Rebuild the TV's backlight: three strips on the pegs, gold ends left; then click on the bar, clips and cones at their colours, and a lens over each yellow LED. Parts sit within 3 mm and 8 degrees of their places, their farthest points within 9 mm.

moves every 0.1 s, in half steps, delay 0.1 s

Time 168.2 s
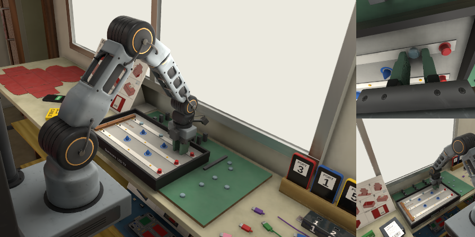C528 R512663497500600500570500429024e472550457

hold
R502484499
R506468495
R520460481
R538462463
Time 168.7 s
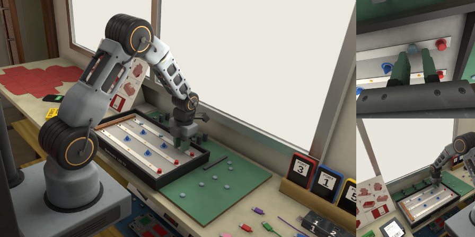C528 R514658496500600500570500429024e471547454

R557474448
R568484439
R574494434
R574500432
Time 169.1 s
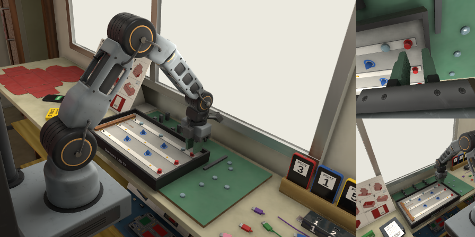C528 R527654484500600500570500429024e475547447

R572506434
R566508438
R550512452
R534516469
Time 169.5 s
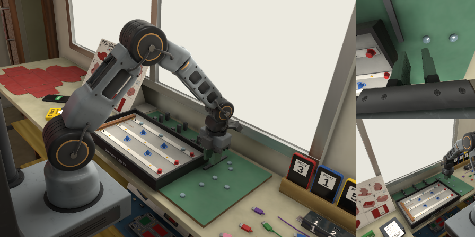C528 R541656471500600500570500429024e483550443

R517512486
hold
hold
hold
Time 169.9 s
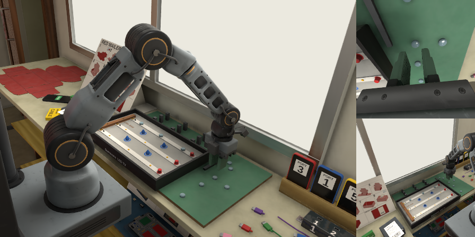C528 R543657469500600500570500429024e484551442

hold
hold
R498520499
R498540499
R498554499
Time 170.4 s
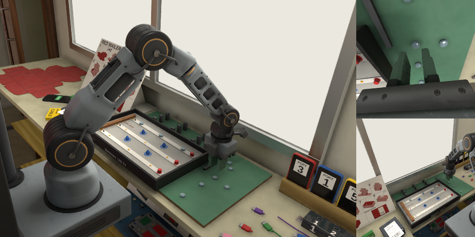C528 R542661469500600500570500429024e486553443

R498552499
R498542499
R500526500
R500512500
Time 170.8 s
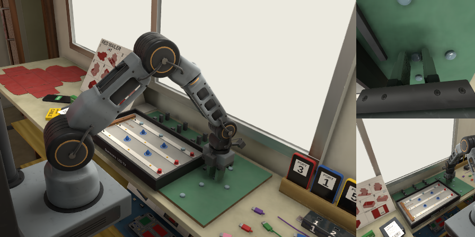C528 R542670469500600500570500429024e490557445

hold
hold
R500500500500498500476
hold
R502500501500500500500
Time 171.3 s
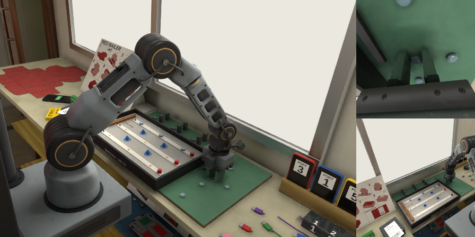C528 R542670469500600500571500429024e490557445

hold
hold
hold
hold
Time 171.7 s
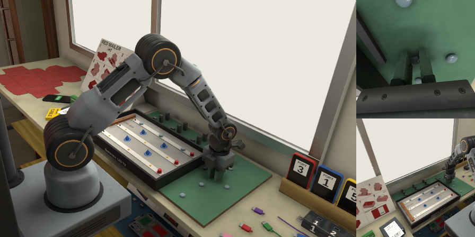C528 R542670469500600500570500429016e490557445

hold
R498478501
R492458506
R471442521
R448442535
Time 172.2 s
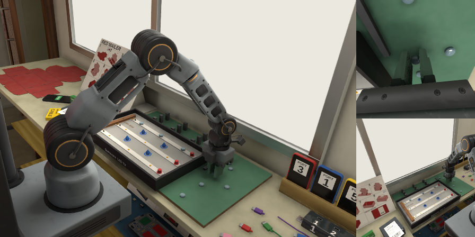C528 R540663471500600500570500429016e486553444

R428452552
R418472559
R414486564
R412494564
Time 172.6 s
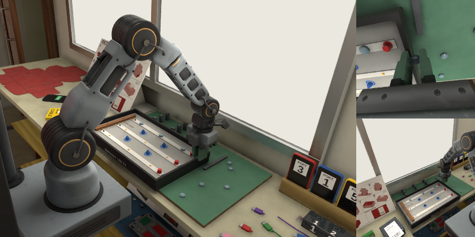C528 R524656483501600500570499429016e474546447

R410498565
R410500565
R410500565
R410500565
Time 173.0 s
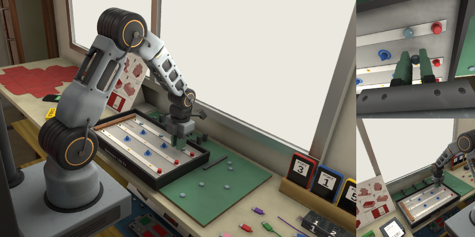C528 R505655496501600500570499429016e465544452

R410502565
R410502565
R410502565
R409500567
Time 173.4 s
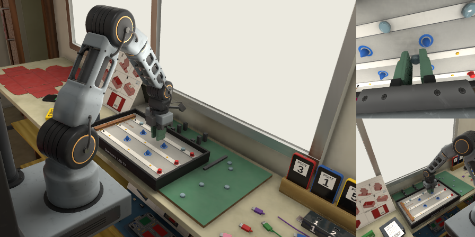C528 R486656510501600500570499429016e457544458

R411502567
R412502565
R412504565
R414508564
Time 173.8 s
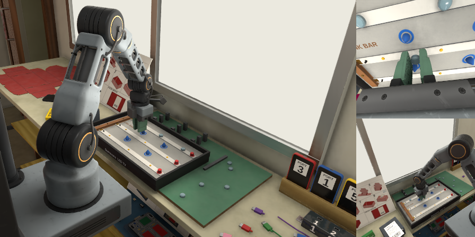C528 R467656523501600500570500429016e450546465

R433514549
R454516534
R478512517
hold
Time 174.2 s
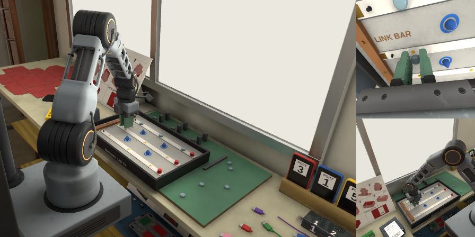C528 R456659531500600500570500429016e445550471

hold
hold
R502510501
R504522501
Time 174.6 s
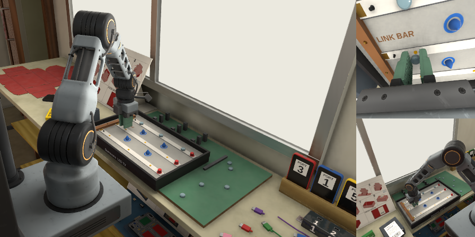C528 R456659531500600500570500429016e446550471

R504522501
R502514501
R500512500
R500516500
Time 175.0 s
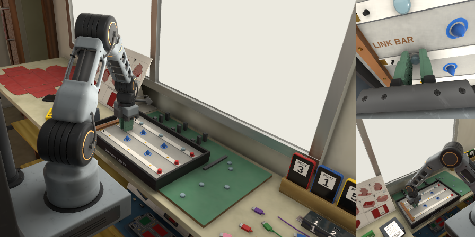C528 R456663531500600500570500429016e446552473

R500520500
R500522500
R500524500
R500522500498500499510
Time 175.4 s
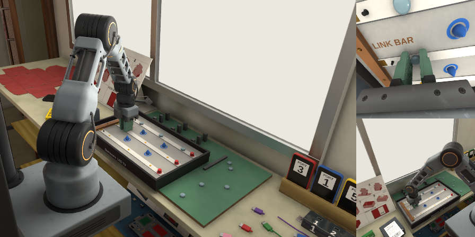C528 R456663531500600501570500429016e446552473

R500510500498500499508
R500502500
R500500500
hold
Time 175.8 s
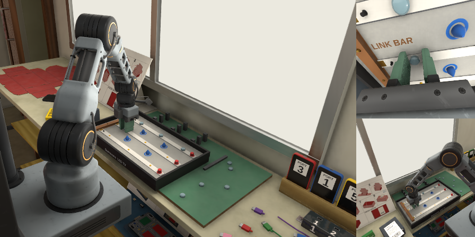C528 R456663531500600500570500429024e446552473

hold
hold
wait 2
R502482499
R508466494
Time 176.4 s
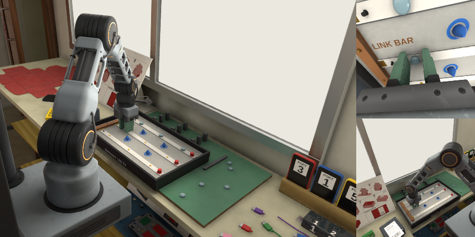C528 R456662531501600500570500429024e446551473

R526460474
R547466454
R565474436
R572484427
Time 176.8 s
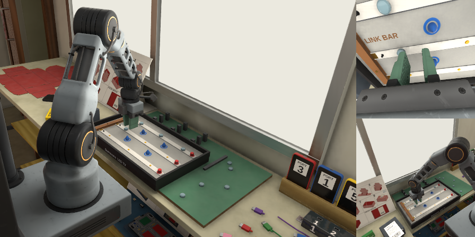C528 R465655523500600500570500429024e449545464

R574494426
R576498427500500500500
R577500425
R577500425
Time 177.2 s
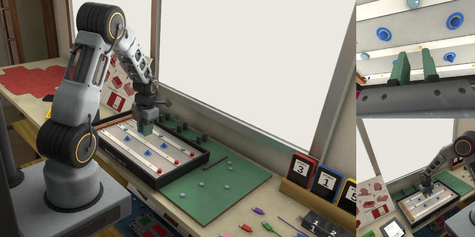C528 R481654507500600501570500429024e455541455

R577500425
R579500425
R577500425
R577500425
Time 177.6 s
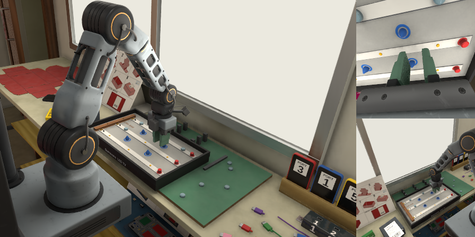C528 R495654493500600501570500429024e459540450

R576502427
R579502425
R579502425
R579502425
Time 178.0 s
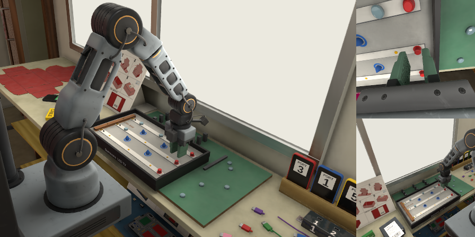C528 R513654475500600501570500429024e467540442

R576504427
R573508430
R558514444
R540516464
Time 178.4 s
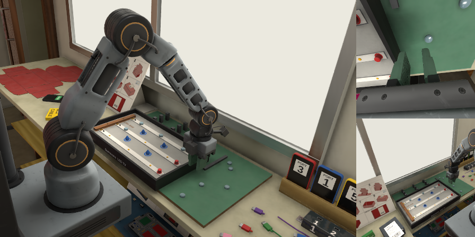C528 R528656461500600501570500429024e475543438

R520510483
R506504493
hold
hold
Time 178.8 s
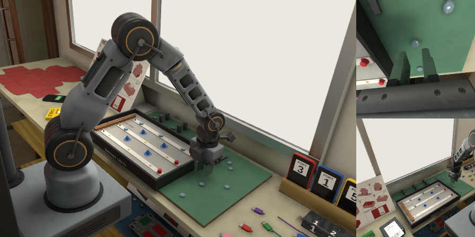C528 R530657459500600500570500429024e477544437

R499520502
R499540502
R499554502
R500552500
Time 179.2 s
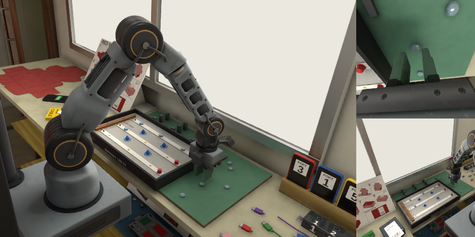C528 R530664459500600500570500429024e481547439

R500542500
R500526500
R500512500
hold
